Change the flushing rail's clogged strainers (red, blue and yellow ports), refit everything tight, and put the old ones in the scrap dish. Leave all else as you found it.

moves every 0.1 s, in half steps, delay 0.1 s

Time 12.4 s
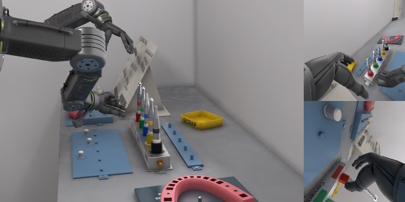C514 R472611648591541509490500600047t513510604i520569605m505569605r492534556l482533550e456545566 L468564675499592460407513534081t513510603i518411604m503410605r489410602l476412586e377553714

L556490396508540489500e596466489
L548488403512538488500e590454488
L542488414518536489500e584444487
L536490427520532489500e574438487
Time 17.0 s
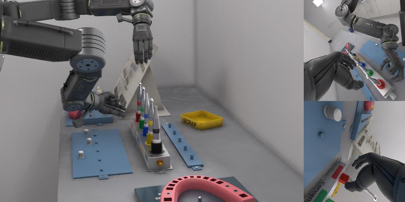C514 R472611648591541509491500600047t513510604i520569605m505569605r492534556l482533550e456545566 L487567650500600499501501600044t512489605i518433605m503433605r490432602l477430592e421525699

R530510516500532500500e475556516 L494576499500538500500e530506471
R538512515500538500500e468562519 L496582501500542500500e535512466
R543512512500538500500t500503500i500497500m500497500e465560522 L496582499500542498500e535520464
R546510504500538500500t500506500i500498500m500498500r500500499l500500499e466556518 L496580499500540498500e536524460
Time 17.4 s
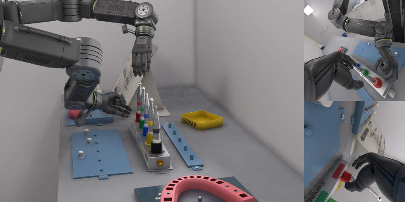C514 R476612650591541494507500600047t513510604i520569605m505569605r492534556l482533550e453553568 L487578650500600500521500598044t512489605i518433605m503433605r490432602l477430592e425526695

R547506498500534500500t501518498i500492500m500492499r500500498l501500498e469548515 L496576497500538500500t500497500i500503500m500502500r500503500l500502500e534524459
R544502494500528500500t500502500i500499500m500499500r500500499l501500500e474538509 L496562497500532500500t500495500i500505500m500504500r500505500l500504500e532516459
R534502494500520498500t500497500i500499500m500499500r500500501e478528508 L498548498502524500500t500495500r500505500l500504500e527508464
R521502494500512498500i500502500r500500501l500500501 L498530498502516498500t500495500i500505500m500504501r500505500l500504500e519504475
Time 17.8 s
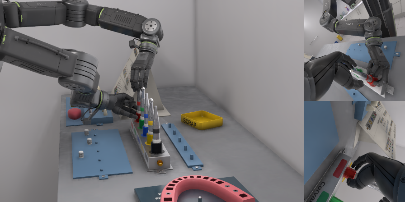C514 R484614650588541476526500596031t513521604i520564605m505564605r492534555l482533549e448561571 L487591650500600499541501591040t512487605i518435605m503434605r490434602l477432592e430529689

R509500496 Lt500499500i500501500m500500501l500504500e513504484
Lt501488497i500506499m500503499
L496498497500500500500t500498500i500501500m500503500r500501500l500501500
Lt501490498i500505499m500504499l500501500
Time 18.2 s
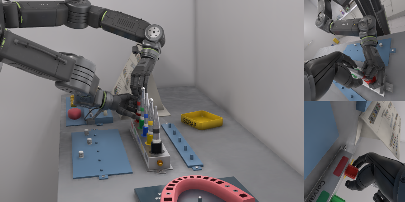C514 R487614650587541471531500595040t513514604i520566605m505565605r492534555l482533550e446563572 L487595650500600500548500588031t512482604i518439605m504437605r490439602l477437592e432529686

Lt500504501i500498501m500501501
Rt500505500i500495500m500496500
Lm500499500
Ri500495500m500496500
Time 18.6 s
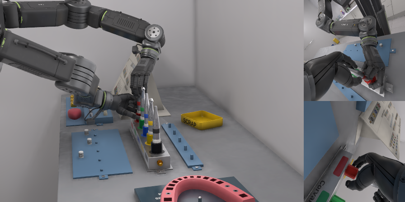C514 R487614650587540471531500595036t513515604i520563605m505564605r492534555l482533550e446563572 L487595650500600500548500588027t513480604i518440606m504440606r490439602l477438592e432529687

Rt500503500i500501500m500496500
Rt500503500i500501500m500496500
Rt500503500m500501500
Rt500503500m500501500
Rt500503500
Rt500503500
Rt500503500
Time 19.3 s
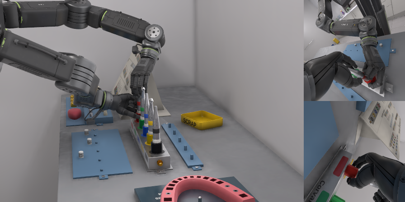C514 R487614650587540471531500595028t513522604i520564605m505562605r492534555l482533550e446563572 L487595650500600500547500588029t513481604i518440606m504440605r490439602l477438592e432529687

Rt500499500i500499500
Rt501516495i499491498m500491497r500500499l500500499
Rt503531486i498482496m499483494r500500497l500500498
Rt505540477i498477493m499479491l501500498
R498498498502496500500l501500498
R496498497502488500500t506540476i498478492m500480491r500500498l501500498e507504483 L496500497
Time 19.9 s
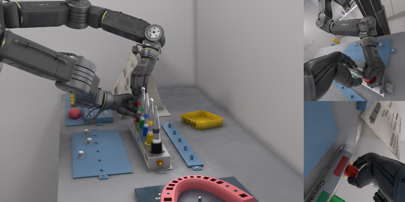C514 R487614650587540471532500595022t513525604i520560605m504558604r492534553l482533548e446563572 L487595650500600500547500588029t513481604i518440606m504440605r490439602l477438592e432529687

R496498497502478500500r500500498e512508466
R497500495502466502500l500500498e520510447
R497500495502458502500r500500498l500500498e522512435
R497500495502452500500
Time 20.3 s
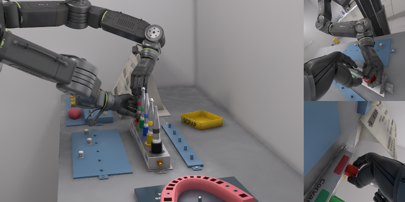C514 R487614650590541482520500598022t513525604i519560605m505558605r492535551l483533546e448564568 L487595650500600500548500588029t513481604i518440606m504440605r490439602l477438592e432529687

R497498495502450500500
R495498495502450500500r500500498l500501498
R495498495502450500500 Lt500495500i500505499m500504500r500505500l500504500
R495498495500450500500
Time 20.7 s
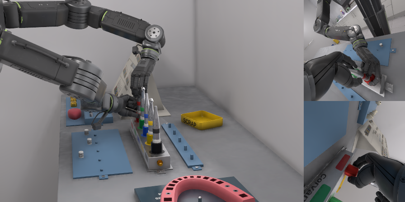C514 R488614650591540506493500600022t513525604i519560605m505558605r492535550l482533544e452563557 L487595650500600500547500588029t513481604i518440606m504440605r490439602l477438592e432529687

R495498495500452500500i498478493r500501498l500501499 Lm500504500l500504500
R495498495500452500500 Lt501491498i500505499
R495498495500452500500 Lt500499500i500500501
R495498495500452500500 Lt500493498i500503499m500502499
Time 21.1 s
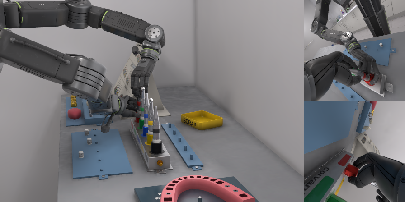C514 R488614650586540530467500594022t512525604i520560605m505558605r492536548l482534543e455561549 L487595650500600500547500588016t513474604i518446604m504444605r490444602l477442592e432529687

R495498495500460500500 Lt501484495i500507498m500505499r500505500l500505500
R493498495500474500500 Lt499503500i500499500m500500501r500501500l500501500
R492498497 Lt499506501m500499501
Li500497501r500498500l500498500
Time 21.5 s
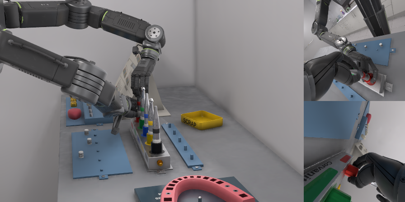C514 R488614650578541547448500586022t512525604i520560605m505558605r492536547l482534543e455561544 L487595650500600500547500588014t513473603i518446605m504446605r490446602l477445592e432529687

Li500499501
Lt500501500r500499500
Lt500499500i500501500
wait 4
Rt503523491i499489497m499490496 L494496499t500496500i500505500m500505500r500505500l500506500
Rt500499500i500499500m500499500 L494496499500496500500
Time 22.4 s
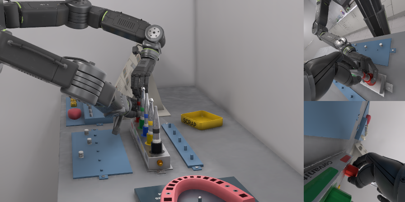C514 R488614650578541548448500585022t512525604i520560605m505558605r492536547l482534543e455562544 L487595650500600500547500588019t513476604i518445605m504445605r490444602l477443592e432529687

R492498497500502500500i500501500m500501500 L494496499500486500500t500496500i500506500m500505500r500505500l500506500
R494498497500506500500t500499500i500502500m501502500 L496496497500472500500t500498500i500501500m500505500r500505500l501506500
R496498499500512500500i500502500m500502500 L498498498500448500500t500501500m500505500r500505500l500506500e476490532
R496498499500520500500t501500499i500503500m500502499 L498498498500424500500t501496499i500505498m500501499r500506500
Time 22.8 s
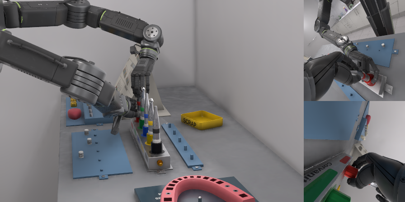C514 R487614650578541547449500586028t512521604i520562605m506560605r492536547l482534543e455562544 L486595650500600500539500592012t512474605i518449606m503451606r490451602l477451592e430529689

R496498499500524500500t501491500i500508500m500507500r500498502l500500502 L498498500500398500500t502487496i499509497m500502498
R498498502500528500500t501489500i500506500r500499503l500499503e501488527 L496498499500380500500t502480493i499512496m500504497e436464563
R498498500500530500500t501491500i500502500m500504500r500499503l500499505 L496498501500370498500t503480492i499512495m500506497
R498498500500530500500t500497500i500498500m499500500 L496498499500370498500t504482493i499513495e448448539
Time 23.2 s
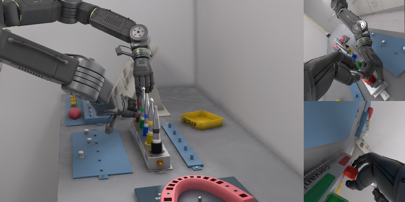C514 R487614650584541536460500592042t513513604i520569605m506567605r492535550l482534545e456560546 L486595650500600501485499599009t511471604i518450606m503451605r490456602l476455592e422525697

R496498497500526500500t500501500i500497500m500499500r500498503 L498498498498390498500i499514495
R498498500498520500500r500498503 L499498496496412497500t504484494
R498500500498516500500l500500501 L499498496496432497500
R500500500500514500500r500500502l500500501 L498498498498440500500e524416456
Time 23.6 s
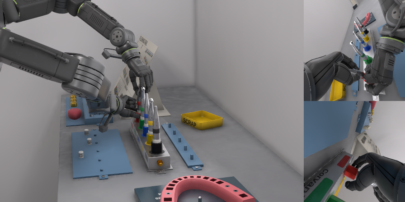C514 R487614650588541524473500596041t513512604i520566605m505566605r492533553l482533548e455560550 L486595650500600501431499572008t511471604i518449606m503452605r490456602l476455592e416516702

R500500498500514500500l500500501 L496498497500440502500e516448470
R498498498500516500500r500501502l501499502 L494500497500430502500
R498498502500518500500 L496500497500418500500
R495498503500522500500 L498498500500404498500
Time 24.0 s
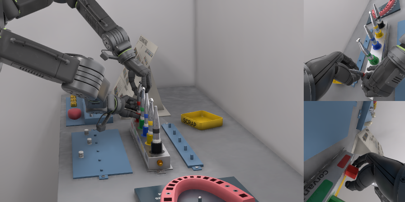C514 R487614650590541517482500598041t513512604i520566605m506566605r492533555l482533550e454561552 L486595650498600501410498544008t510471604i518450606m503451605r490456602l476455592e418506698

R498498502500524498500 L500498500501388496500e521548496
R498496500500528498500 L500498500501374496500
R498498500500530498500e477524528 L500498500500366498500e560522450
R498498500500530500500e471536527 L498498500500364498500t505483493m501505498e569514431
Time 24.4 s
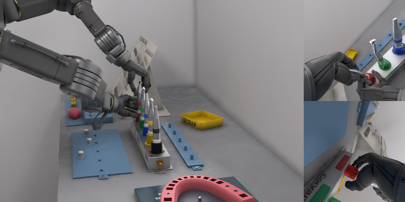C514 R487614650591541504495500600041t513512604i520566605m506566605r492534555l482532550e452563556 L486595650499600500401499484008t511471604i518450606m503452605r490456602l476455592e419514699

R498498502500530500500e465542524 L498498500502364500500e578484405
R498498502500530500500e461544525 L498500500502364500500e579458380
R498498502500530500500e458544529 L498498500502364500500e574442361
R500500500500530500500t500504500i500496500m500496500 L498498500502368500500e562448359
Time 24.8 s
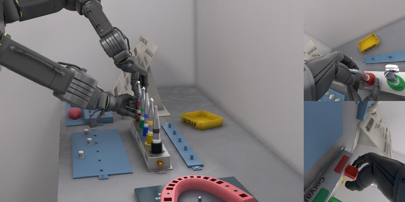C514 R487614650591541489512500599041t513512604i520566605m506566605r492534555l482532550e447569560 L486595650499600499440499420008t512471604i519450606m503452605r490456602l476455592e431513686

R500500502500528500500t500505500i500495500m500495500e462532532 L498498500502378498500e546474382
R498500502500524500500i500495500m500495500 L498498500502396498500t504482493i498514494m500503499e533490406
R500500502500518500500t500504500i499500500m500495500e469522523 L498498500500420498500e522500433
Rt500504500i500501500m500495500 L498498500500450500500t503488496i499508497m500502499
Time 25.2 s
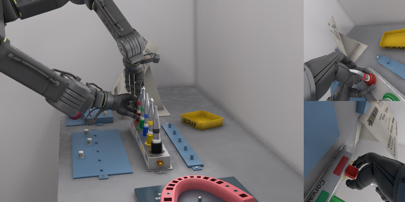C514 R487614650588541475527500596033t513517604i520563605m505561605r492534555l482532550e441574565 L486595650500600500502500400008t511472604i518450605m503452605r490456602l476455592e439506666

R498498498i500501500m500495500 L496498497500486500500t501497500i501501500m501500500e504494478
R498498498500496498500t500504500m500501500 L496498497500522500500t501500500i501499500m500499500r500499500l500499500
R499498496500488500500t500504500m500501499 L496498499500558500500t501501500i500498500m500498500r500498500l500498500
R499498496500480500500 L498498500500586500500t501501500i500498500m500497500r500497500l500497500e481478539
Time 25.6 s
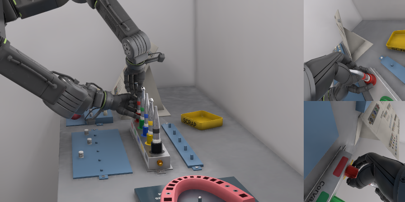C514 R487614650587541473529500596029t513521604i520563605m506560606r492534555l482532550e439576567 L486595650500600500509500400011t511474604i519449606m503451605r490456602l476454592e440505661

R497498495500474500500t500501500i500498500m500497500 L496498499500608502500t500502500i500497500m500497500r500496500l500496500
R499498496500472500500t500509497i499494499m499493498r500500498l500500498e512508457 L496498497500624502500t500506500i500492500m500492500r500489500l500490500e462500595
R499498496500470500500t501516495i499490498m499489497 L496500497500632502500t500509500i500492500m500491501l500485500e448530629
R499498496500470500500t501519494i499490498m499489496r500500497 L497500495498636500500t500506500i499494500m500493500r500491500l501488500e433564652
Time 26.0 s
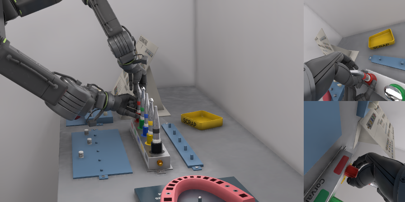C514 R487614650590541485516500599026t513523604i520562605m505559605r492534555l482532550e442576562 L486595651499600500452500413021t512478604i519444606m503446605r490448602l476447592e436501669

R497498495502468500500i499490498m500489496l501500498 L497498495498636498500t501502500m500496500r500493500e419584654
R497498495502468500500t501519494r500500498 L496496497499636496500e409594640
R497498495502468500500t501514496i500493499m500492498r500500498l501500498 L498496500499634496500e410578614
R497498495500470500500t501513497i500494499m500493498r500500498l500500498 L498496502499632496500e419556585
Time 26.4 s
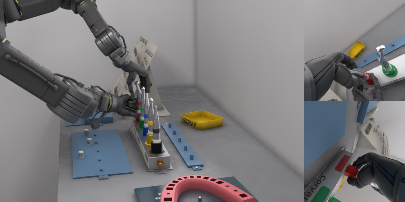C514 R487614650591541501498500600024t513523604i519561605m505558605r492534552l483532547e444576554 L486595650498600500405498470029t513482604i518440606m503440605r490440602l477438592e425512692

R497498495500472500500r500500498l500500498 L498496502498626498500e439532556
R497498495500474500500r500500498l500500498 L498496502498620498500
R497498495500474500500t501516495i499493499m500492497r500500498 L502496502498610498500e483510513
R497498495500476500500t501514496i499494499r499501498l500501498 L504494501497602495500e490538510
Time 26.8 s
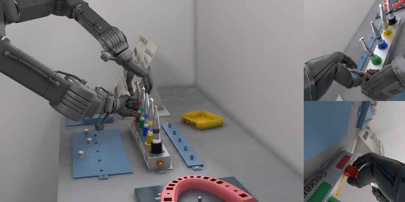C514 R487614650590541516483500599025t513522604i520561605m506558605r492534550l483532545e447573549 L485596650498600502408497539029t513482604i518440606m503440605r490439602l477438592e415518704

R497498495500476500500 L504494499496600497500
R497498495500476500500t502515495 L500496498496610497500
R497498495502472500500t502517495i500493499m499491497r500501499l500501499 L498496498496624499500t500496500i500505500m500503500r500504500l500502500
R497498493502470500500t502519494i500492498 L497496495496634499500t500495500i500506500m500505500r500505500l500504500
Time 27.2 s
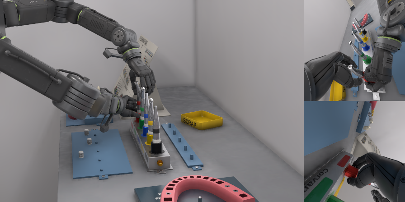C514 R487614650587541528470500595025t513522604i519561605m506558605r491535548l482533543e450571546 L486595651499600502445498583029t513482604i518440606m503440605r490439602l477438592e414525705

R497498493500470500500t502520493i499492498m499490496r500501499 L497496493496634499500t500495500i500506500r500505500
R497498495500472500500r500501499l500501500 L497496493496626499500t500496500i500507500m500505500r500506500l500504500e575528426
R497498495500476500500 L495496493496610499500t500496500i500503499m500505500r500506500l500505500e573502424
R497496495500480500500 L495496495498586500500i500501499m500505500r500506500l500505500e564480430
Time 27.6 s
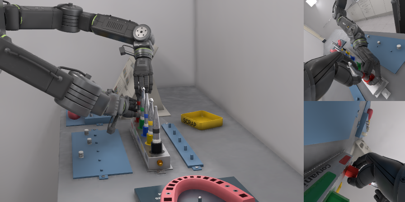C514 R487614650581541541455500589024t512523604i519560605m505558605r492536547l482535543e452569543 L487595651500600500514500599017t513476604i518447606m503446605r490446602l477442592e422534697

R496496497500486500500t502514496i500494499m500493498 L496496497500558498500t500496500m500505500r500506500l500506500e553464443
R494496497500494500500t500504499i500498499m500498499 L498494498502522498500t500501500i500499500m500505500r500506500l500506500
R494496499500504500500t500499500i500501500m500501500 L498496498502486498500m500505500r500506500l500506500
R494496499500512500500t500499500i500501500m500501500 L496496499502450500500t500496499i500501500m500501499r500501500e476482530
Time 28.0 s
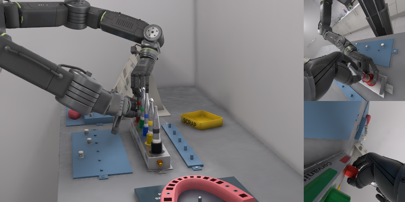C514 R487614650578541547448500586026t512522604i519561605m505559606r492536547l482535543e452567542 L486595650500600499543501590013t513475605i518447605m503451606r490453603l477450592e430530688

R494496499500518498500t500498500i500502500m500502500 L496498501502420500500t501489497i500504499m500502498
R496498499500524498500t500498500i500502500m500502500 L498498502500394500500t501486496i500506498
R496498499500528498500t500493500i500506500m500506500r500500501l500499501 L496498499500378500500t502486496i500506498m500504498e438462560
R498498500500530500500t500493500i500504500r500499504 L496498497500368500500t503486496i499507498m500505498l500499500
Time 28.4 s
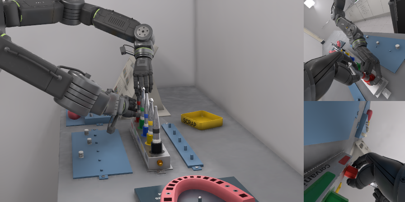C514 R487614650582541539457500590031t512519604i519564605m505561606r492536547l482535543e451568543 L487595651500600501501499600009t511471604i518448605m503451605r490454603l477453592e425527695

R498498500500530500500i500501500r500499503l500498504 L496498497498370498500t504485494i499508497m501506497e456434531
R498498500500524500500r500498505l500499503 L497498495498392498500t504484494i499510497m501507497
R498498500500518500500r500500503l501499503 L497498493496418497500
R498500500500514500500r500500503l501500504 L499498496496438497500
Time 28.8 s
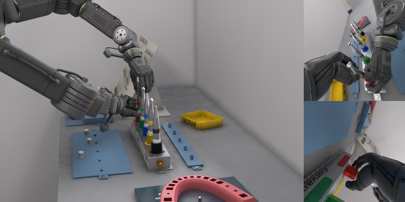C514 R487614650587541526471500596041t512513604i519566605m505566606r492534551l482533546e449571545 L486595651500600501438499578008t512470604i518448605m503451605r490454603l477452592e417517702

R498500498500512500500r500500502 L496498497498446500500e519428461
R498498498500512500500l500500501 L495498495500446500500e513456474
R498498498500516500500r500500501l500500501 L495500495500438502500t504486495i499508497m500505498
R498498500500518500500r500500501 L497500495500424500500t504488496i499507497
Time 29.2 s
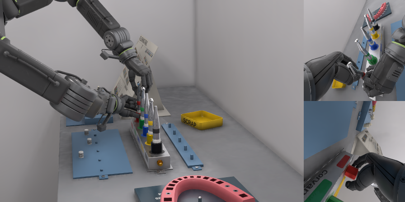C514 R487614650589541520478500598041t512513604i519566605m505566606r492534554l482533549e448573547 L486595651499600501417499555008t512470604i518448605m503451605r489454603l477452592e419505697

R498498502500520498500 L498498498500410498500t505486495i499508497
R496498501500524498500 L498498498501392496500t505484494i499510497m501506497
R496498499500526498500 L500498498501378496500e534540482
R498498498500530500500 L501498496500368498500i499511496
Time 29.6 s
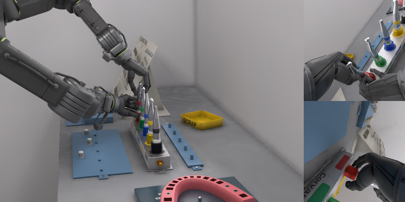C514 R487614650591541509490500600041t512513604i519566605m505566606r492534555l482533550e446575550 L486595651499600500400499508008t513470604i518447605m503451605r489454603l477452592e417512700

R500498500500530500500 L501498496500364498500e569516435
R500498500500530500500 L499498496502364500500e577494412
R498500502500530500500 L498500498502364500500e580464387
R498498502500532500500 L498498498502364500500e577446366
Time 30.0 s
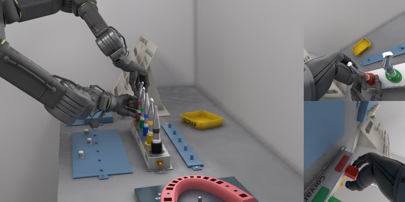C514 R487614650591541494507500600041t512513604i519566605m505566606r492534555l482533550e443577556 L486595650499600499422499438008t513471604i517448604m504452604r490454603l477452592e426515692

R498498500500532500500t500503500i500497500m500496499 L498498498504364501500e567442354
R498498502500528500500t500505500i500495500m500494499 L498498500502374500500e551464375
R500498502500524500500 L500496500502386500500t504482493i500509497m500504499e539486397
R500498502500520500500t500504500i501500500m500495500 L500498500502410500500e526500425
